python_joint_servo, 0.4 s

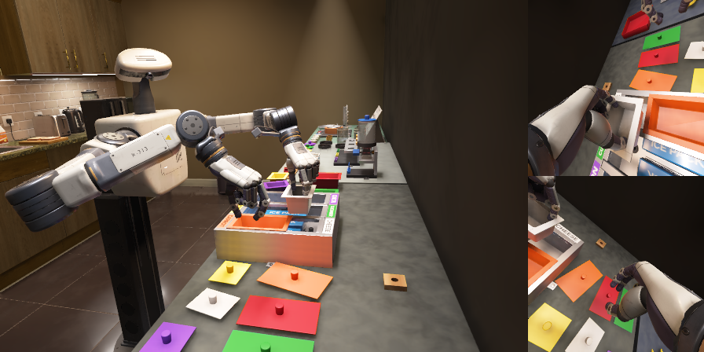R joints 70 76 -52 116 71 -79 37, 520 -361 993, 0 0 -100, 100 1 0, 30, tips 15 24 124, 24 69 125, 6 69 125, -10 40 66, -21 39 60. L joints 93 10 -85 79 78 -62 23, 598 -112 964, -1 1 -100, -67 75 1, 42, tips 10 -6 125, 19 -83 126, 6 -43 74, -10 -40 66, -22 -39 59. Torso joints 604. Base. Camera 760 -1043 1282, -26 92 -27, 96 26 -6
right.servo_j([1.218, 1.322, -0.900, 2.018, 1.244, -1.382, 0.644])
right.gripper.move(0.030)
right.move_thumb(0.015, 0.024, 0.124)
right.move_index(0.024, 0.069, 0.125)
right.move_middle(0.006, 0.069, 0.125)
right.move_ring(-0.010, 0.040, 0.066)
right.move_little(-0.021, 0.039, 0.060)
left.servo_j([1.624, 0.173, -1.479, 1.372, 1.367, -1.088, 0.406])
left.gripper.move(0.042)
left.move_thumb(0.010, -0.006, 0.125)
left.move_index(0.019, -0.083, 0.126)
left.move_middle(0.006, -0.043, 0.074)
left.move_ring(-0.010, -0.040, 0.066)
left.move_little(-0.022, -0.039, 0.059)
torso.move(0.604)
base.move(0.000, 0.000, 0.000)

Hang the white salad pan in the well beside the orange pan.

right.servo_j([1.218, 1.322, -0.899, 2.021, 1.244, -1.383, 0.646])
right.move_index(0.023, 0.068, 0.125)
left.servo_j([1.593, 0.017, -1.475, 1.149, 1.364, -1.058, 0.321])
left.gripper.move(0.066)
left.move_thumb(0.008, 0.010, 0.122)
left.move_index(0.020, -0.098, 0.124)
left.move_little(-0.021, -0.039, 0.059)
